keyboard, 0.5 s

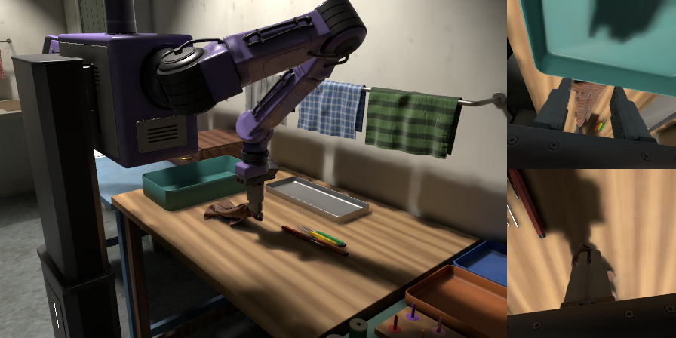R 1 456 1052, 0 100 0, -79 0 -61, 3. L -227 365 1333, 26 91 -33, 79 0 61, 49. Base. Camera 536, 0 32 95, 100 1 0

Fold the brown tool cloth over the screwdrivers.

R> a9 r45 w9
